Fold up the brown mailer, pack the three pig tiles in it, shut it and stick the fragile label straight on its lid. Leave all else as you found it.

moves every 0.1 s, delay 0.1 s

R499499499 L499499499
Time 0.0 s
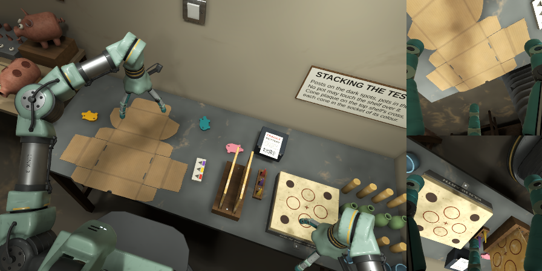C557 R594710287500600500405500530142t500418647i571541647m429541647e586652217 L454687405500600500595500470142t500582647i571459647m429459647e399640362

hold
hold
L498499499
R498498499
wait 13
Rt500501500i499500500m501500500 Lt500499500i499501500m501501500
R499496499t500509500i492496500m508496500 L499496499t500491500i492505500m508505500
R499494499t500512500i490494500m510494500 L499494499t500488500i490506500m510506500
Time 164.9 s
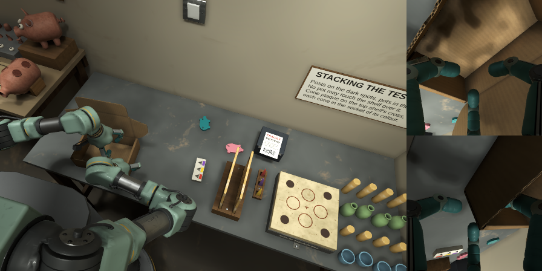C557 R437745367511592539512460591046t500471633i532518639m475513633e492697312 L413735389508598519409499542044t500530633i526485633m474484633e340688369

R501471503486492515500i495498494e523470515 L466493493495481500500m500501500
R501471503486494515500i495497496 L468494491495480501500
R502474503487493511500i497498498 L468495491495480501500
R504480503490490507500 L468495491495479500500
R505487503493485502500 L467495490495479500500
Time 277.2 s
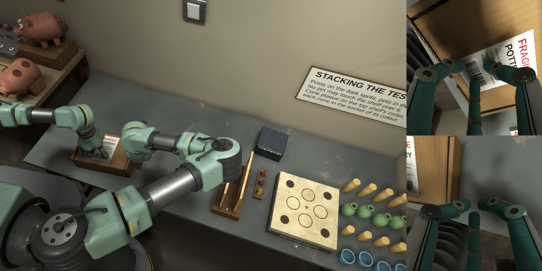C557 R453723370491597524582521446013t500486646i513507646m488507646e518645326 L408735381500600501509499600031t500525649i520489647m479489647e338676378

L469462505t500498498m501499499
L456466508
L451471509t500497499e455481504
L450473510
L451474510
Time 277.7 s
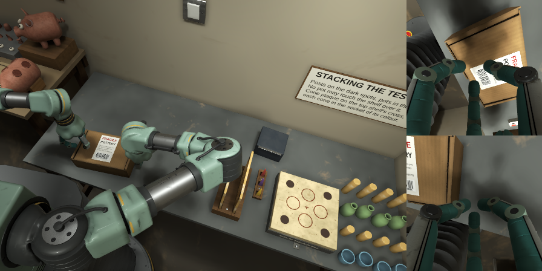C557 R453723369491597524582521446013t500486646i513507646m488507646e518644326 L392720384500600501509499600030t500524647i520489646m480488646e324665382

L454476510
L459479508
L473486505
L487493501
hold
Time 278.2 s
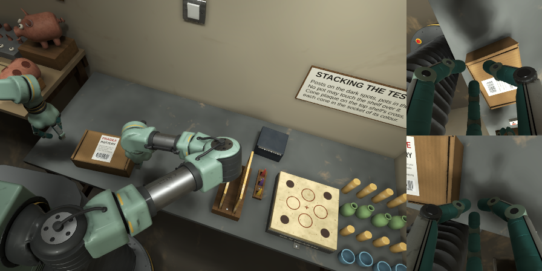C557 R453723370491597524582521446013t500486646i513507646m488507646e518644326 L375711387500600500509500600030t500523647i520489646m480488646e305656380

hold
hold
hold
L499499499500499500500
L499499500
hold
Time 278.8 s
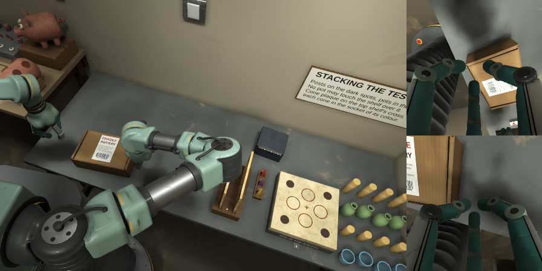C557 R453723370491597524582521446013t500486646i513507646m488507646e518644326 L375711387500600500509500600030t500523647i520489646m480488646e305656380

hold
hold
R505489496t500495500i504502500m496502500 L497493498t500504500i503498500m496498500
R512478492t500487500i511507500m489506500 L495488496t500513500i511493500m489494500
R517469489t500479500i518511500m482510500 L493484495t500514500i512493500m487493500
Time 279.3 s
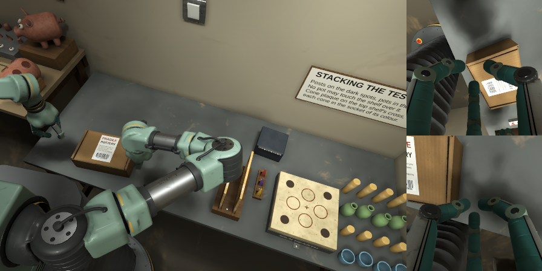C557 R455720369491597524582521446021t500481646i516509646m484509646e520642324 L374709387500600500508500600037t500527647i523487646m477486646e304654380

R519467488t500481500i517510500m483510500 L493484494i510494500
R517470490 L494485495
R513476492 L495488496
R507486496 L497492498
hold
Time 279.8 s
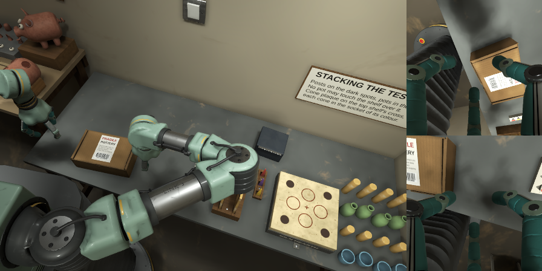C557 R462708365491597524582521446059t500462646i532519646m468519646e525635315 L372704385500600500508500600059t500538647i533481646m467481646e302650380

R500498499
hold
hold
hold
hold
